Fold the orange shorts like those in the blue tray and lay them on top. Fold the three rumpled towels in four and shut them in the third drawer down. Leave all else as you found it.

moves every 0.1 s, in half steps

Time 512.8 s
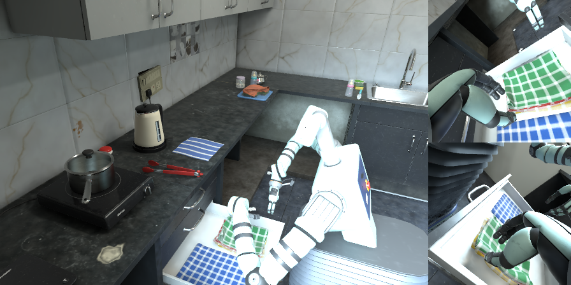C527 R580753561500600499457499410025t512520604i518558605m504559605e631681635 L531739517500600501502501400035t513485605i518436606m503436605e542719426

L491512533498514501500t500502500i500498500m500498500
L488518545500518500500t500506500i500494500m500494500
L487522554500518500500t500502500i500498500m500499500
L485524559501518502500t500507500i500494500m500494500
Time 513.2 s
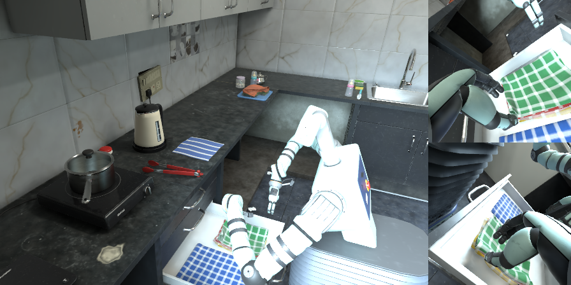C527 R580753561500600499457499410025t512520604i518558605m504559605e631682635 L528743527501600499490499401046t513489605i518431606m503431605e539721436

L482526563501518502500t500502500i500499500m500498500
L483526565501516502500t500507500i500494500m500493500e498512573
L485528564503516501500t500503500i500497500m500497500
L486528561503518501500t500508500i500492500m500493500
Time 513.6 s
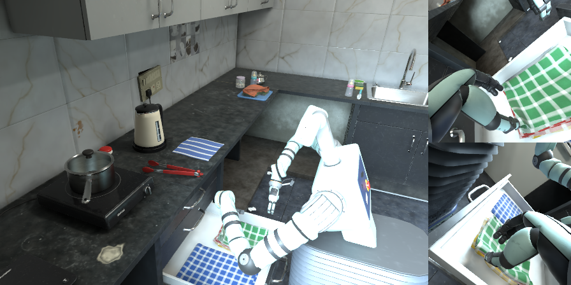C527 R580753561500600499457499410025t512520604i518558605m504559605e631681635 L524750541501600499476500403056t512495605i518426606m503426606e538723452

L486528557501518502500t500503500i500497500m500497500
L488528547501518502500t500507500i500493500m500493500
L491526537501516502500t500511499i500493500m500489500
L493526527501510502500t500511498i500492499m500488499
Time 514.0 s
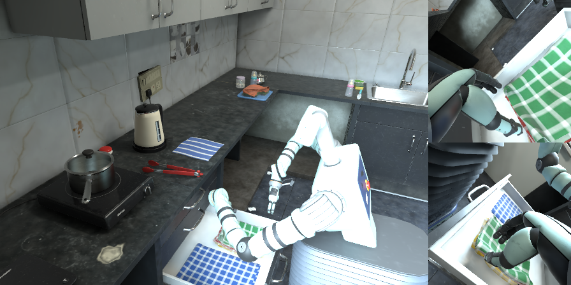C527 R580754561500600499457499410025t512520604i518558605m504559605e631681635 L522757552500600499463499407072t512503605i518418606m503418606e538722465

L495526522i500493498m500492499
L496528520501502502500m500497500
L497528517
L498526514500502500500
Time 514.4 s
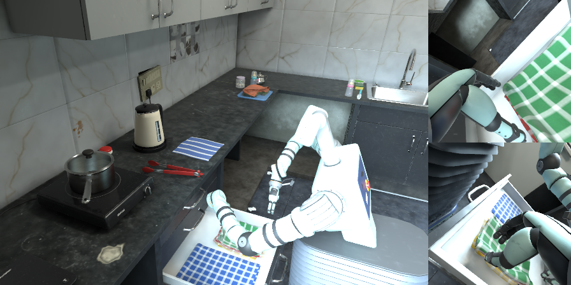C527 R580753561500600499457499410025t512520604i518558605m504559605e631681635 L520764557500600499461499408080t512510603i518415606m503410605e540722471

L497524512
L498520510501502502500
L499514507
hold
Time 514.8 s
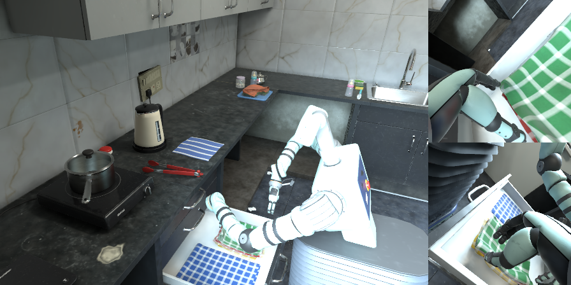C527 R580753561500600499457499410025t512520604i518558605m504559605e631681635 L520770560500600499459499409080t512510603i518415605m503411606e541722475

L502498499
hold
hold
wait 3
L501500497
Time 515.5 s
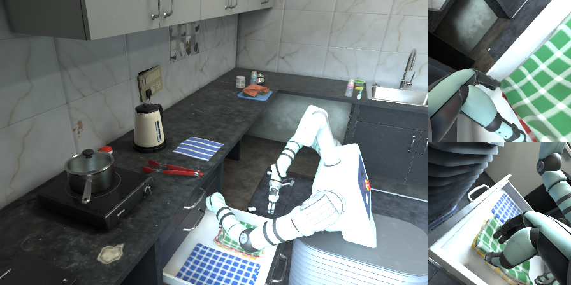C527 R580753561500600499457499410025t512520604i518558605m504559605e631681635 L520770560500600499459499409080t512510603i518414605m503411606e541722475

L501504497
L502504499
L502506499
L501508497
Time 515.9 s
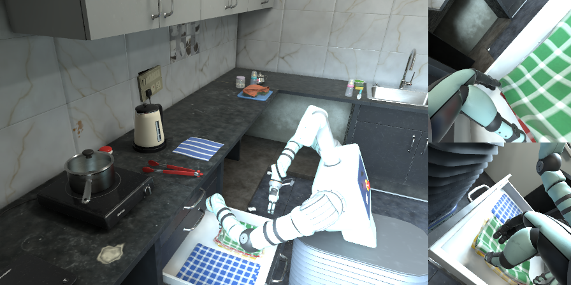C527 R580753561500600499457499410025t512520604i518558605m504559605e631681635 L520772560500600499459499409080t512510603i518414605m503411606e542722476

L501508497
L502506499
L502508499
L501508497
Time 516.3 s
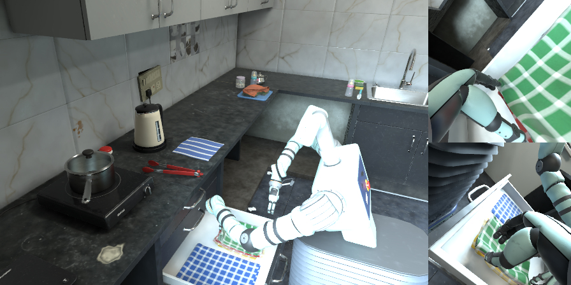C527 R580753561500600499457499410025t512520604i518558605m504559605e631681635 L520774560500600499459499409080t512510603i518414605m503411606e542723476

L501506497
L502508499
L502508499
L501506497
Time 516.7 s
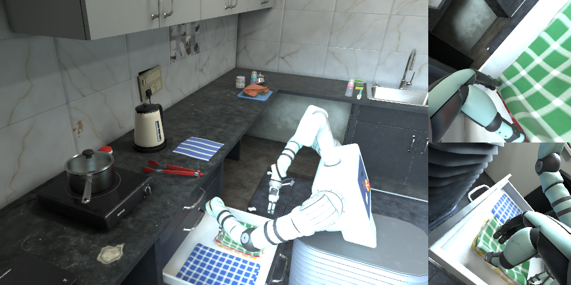C527 R580753561500600499457499410025t512520604i518558605m504559605e631681635 L520777560500600499459499409080t512510603i518414605m503411606e543723477

L503506497
L504508498
L502508499
L501508497
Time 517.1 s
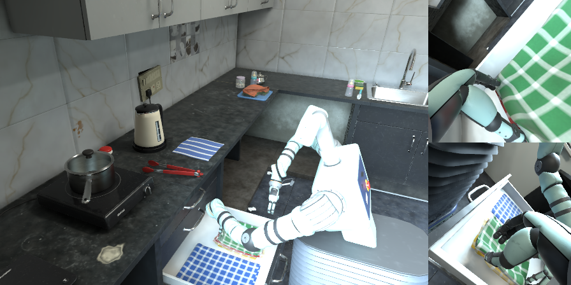C527 R580753561500600499457499410025t512520604i518558605m504559605e631681635 L520779560500600499459499409080t512510603i518413605m503411606e544723478

L501508497i500497499
L501508497
L502506499i500497499
L502506499i500498499
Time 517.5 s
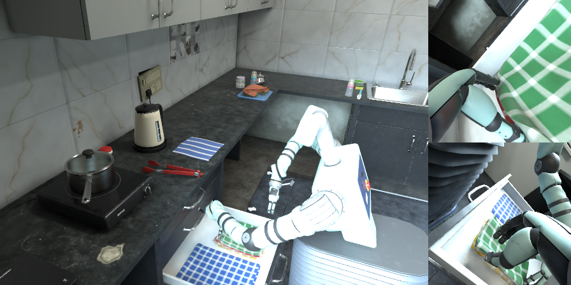C527 R580753561500600499457499410025t512520604i518558605m504559605e631681635 L520782560500600500459499409080t512510603i518410604m503411606e544724479

L501508497
L501508497
L502508499
L504506498
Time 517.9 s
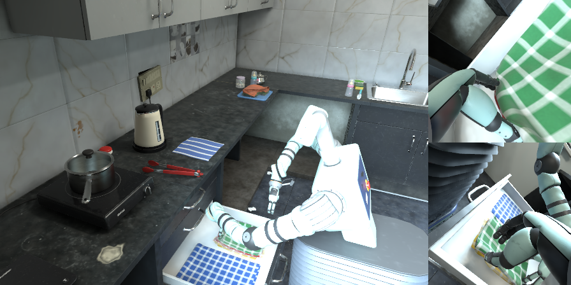C527 R580753561500600499457499410025t512520604i518558605m504559605e631681635 L520784560500600500459499409080t512510603i518412604m503411606e545724480

L503506497
L501506497t501501500
L501504497
L501502497
